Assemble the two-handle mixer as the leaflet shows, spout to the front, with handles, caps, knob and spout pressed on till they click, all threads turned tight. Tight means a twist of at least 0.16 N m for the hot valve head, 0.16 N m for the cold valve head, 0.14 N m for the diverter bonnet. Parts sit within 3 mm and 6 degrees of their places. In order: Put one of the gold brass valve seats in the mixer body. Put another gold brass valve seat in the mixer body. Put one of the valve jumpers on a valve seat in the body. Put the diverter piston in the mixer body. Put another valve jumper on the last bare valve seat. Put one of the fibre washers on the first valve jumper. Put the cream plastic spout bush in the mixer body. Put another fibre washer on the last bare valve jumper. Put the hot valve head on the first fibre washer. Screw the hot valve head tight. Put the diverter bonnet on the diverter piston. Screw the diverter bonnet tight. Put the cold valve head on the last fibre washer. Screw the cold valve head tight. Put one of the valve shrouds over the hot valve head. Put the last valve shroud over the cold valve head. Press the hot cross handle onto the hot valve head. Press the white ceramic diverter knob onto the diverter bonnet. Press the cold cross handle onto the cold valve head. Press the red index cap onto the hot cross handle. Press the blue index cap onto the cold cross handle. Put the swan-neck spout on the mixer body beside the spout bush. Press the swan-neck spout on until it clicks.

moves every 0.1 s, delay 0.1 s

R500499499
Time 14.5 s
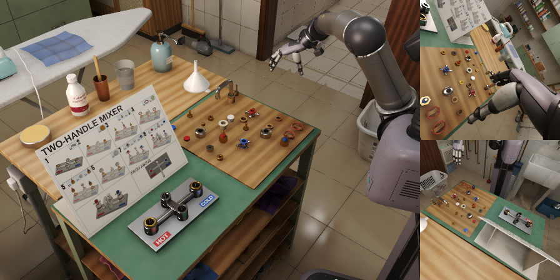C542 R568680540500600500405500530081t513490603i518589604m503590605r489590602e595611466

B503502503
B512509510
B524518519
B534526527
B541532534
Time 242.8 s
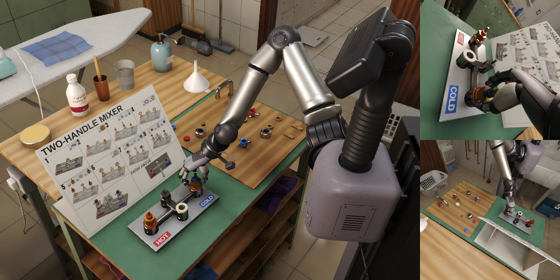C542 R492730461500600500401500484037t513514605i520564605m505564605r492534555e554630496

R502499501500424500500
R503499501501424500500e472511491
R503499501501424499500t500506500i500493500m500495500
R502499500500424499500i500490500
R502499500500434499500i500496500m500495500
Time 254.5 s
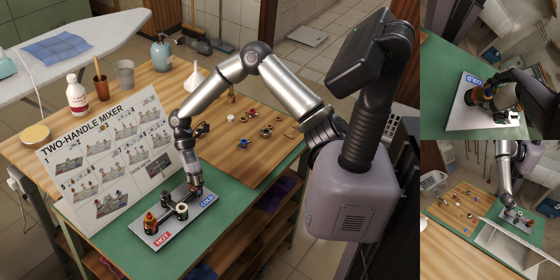C542 R492731462500600500534500406024t513520604i520557605m505558605r492534555e535637486

Rt502518495i499490498m500490497
Ri499490497r500500498
R502499499500511500500r500500498
R502499499500533500500r500500498
R502499499500554500500e530485516
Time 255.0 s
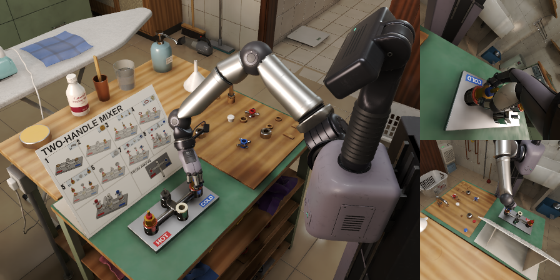C542 R492731462500600500532500405022t512521604i520556605m505557605r492534551e536637487

R501499498500568500500r500500498
R501499498499574500500
R501499499499576500500
R501499499499577500500t505519495i498491498r500501499
R501499499500578500500
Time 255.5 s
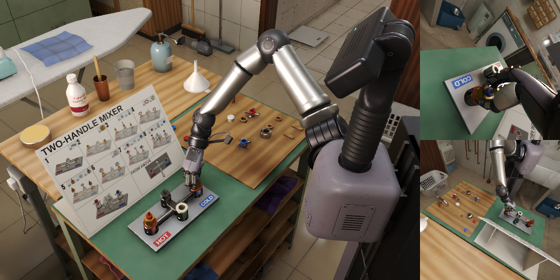C542 R492731462500600500451500413022t511521604i520555605m505556605r492534549e548631493

R501499499500578499500e519510517
R502499499500578499500t505520494m500493498r500501499
R502499499500577499500
R502499500500577499500
R502499499500577500500
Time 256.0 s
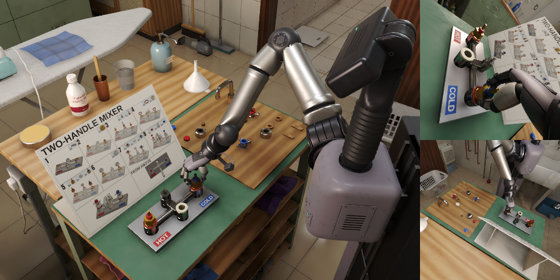C542 R492731462500600500401500489022t511520604i520554605m505556605r492535548e554634498

R502499499501577501500
R502499499501577501500
R502499498501577500500
R501499498501577500500
R501499498501578500500
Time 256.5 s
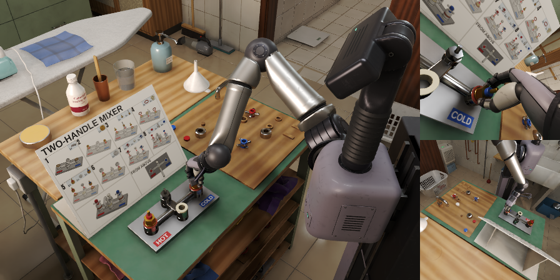C542 R492731462500600499449501586022t512521604i520555605m505556605r492535547e537636488

R501499498501578500500
R501499498501577499500
R501499498500566499500t503511498i499495499m500496499
Rt500501500i500499500m500499500e492514499
R500499498500520500500t500499500i500501500m500501500
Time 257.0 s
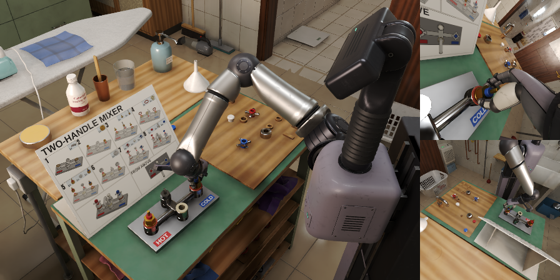C542 R493731462500600500540501592022t512520604i520555605m505556605r492535547e527642480

R500499498500505500500t500497500i500502500m500502500
R500500498500489500500t501497500i500504500m500504500
R500500499500466500500t501494500i500508500m500507500r500499502
R501499499500446500500t501496500m500507500r500499504
R501499499501432500500t501498500i500504500m500504500r500499505
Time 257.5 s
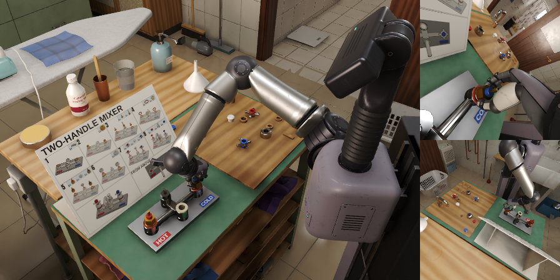C542 R492731462500600499551501586032t512516605i520560606m505561606r492535548e526643480

R501498499501427500500r500499505
R501499498500425500500m500499500r500500504
R501499497500424500500
R501499497500424500500e543494536
R501499497500423501500r500500501
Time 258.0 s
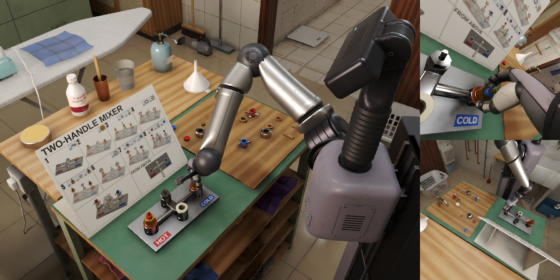C542 R492731462501600499459501591037t513514605i520564606m505564606r492534554e535637487

R501499497500423501500
R502499496500423501500
R502499496500423501500
R501499497500423501500
R501498499500423501500
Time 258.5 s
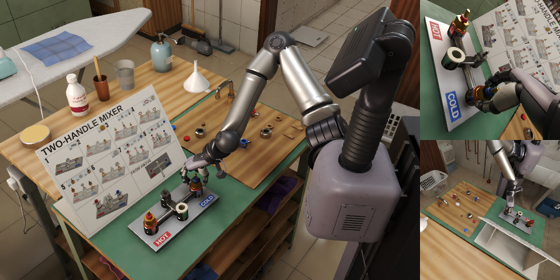C542 R492731462501600500400501510037t513514605i520564606m505564606r492534555e553635499

R501498500500424501500
R502498501500424500500
R502499500500424500500e467502481
R503499501500424499500
R502499500500424499500t500508500i500494500m500494500
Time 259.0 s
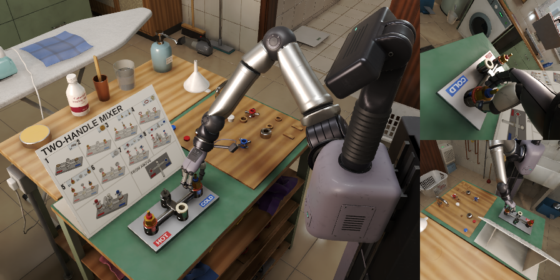C542 R492731461499600500434500425037t513514605i520564606m505564606r492534555e549630493

R502499499500424499500t500510500
R502500499500434499500t500505500i500494500m500494500
R502499499500456499500t500501500i500496500
Rt499505498i500498499m500498498
Rt500513496i499495498m500495497r500500498
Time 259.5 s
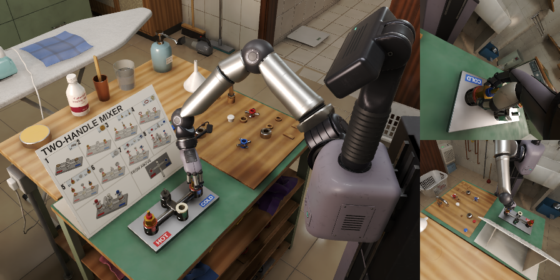C542 R493731462499600500532500405026t514519605i520557606m505558606r492534555e535636486

Rt500520494i499492497m500492496
Rr500500497
Rt500519495i499492498m500492498
Rr500500498
Rr500500498
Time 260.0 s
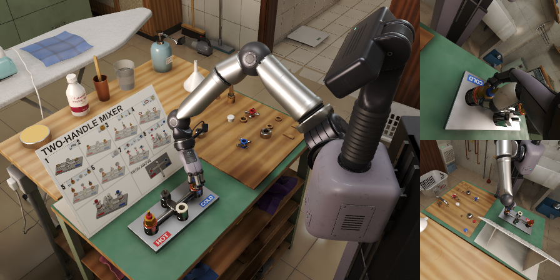C542 R493731462500600500539500408022t514521604i520555605m505557605r492534552e534637485

R500499498500511500500t501525491i498490497m499489496r500500498e504496501
R500499498500532500500t501526490i498489496m499488495r500500498
R500499498500554500500t501528489i498487496m499487495r500500498
R500499498500568500500r500500498
R499499498500575500500
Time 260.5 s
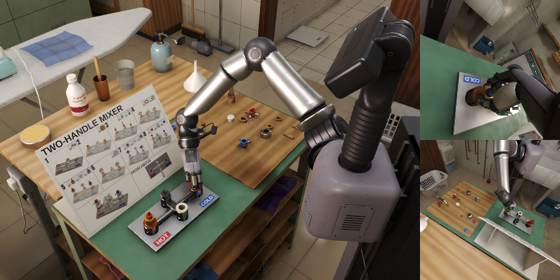C542 R493731462500600501505501400021t514522604i520555605m504556605r492534549e538634487

R499499498499577500500
R499499498499577500500r500501499
R499499499499577500500
R499499500500577499500e525513523
R500499500500578499500
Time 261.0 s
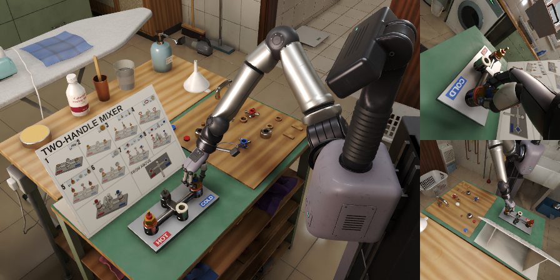C542 R493731461500600500423500436021t513521604i520554605m504555605r492535548e552630494

R500500501500578499500t502529489i499490497r499501499
R501499502500577499500
R501499502501573500500
R502499501501564500500
R502499500501555501500
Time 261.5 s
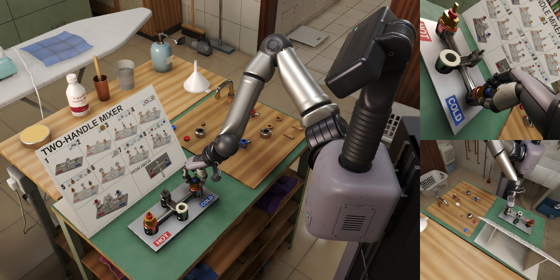C542 R492731461501600499406501535021t512521604i521554605m504556605r491536547e550638498

R502499500501548501500
R502499500501546500500
R502499500501545500500
R502499500500545500500
R503499500500544500500t505528489i497489496
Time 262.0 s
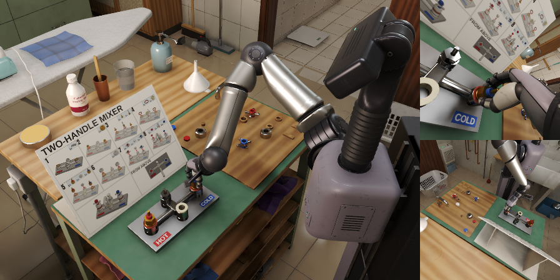C542 R492731462500600500456500590021t511522604i521554605m505556605r491536547e536638489

R503499500500544499500
R504499500500545499500
R504499500500541499500
R505499500500533499500t510527489m500486494
R502498499500495500500
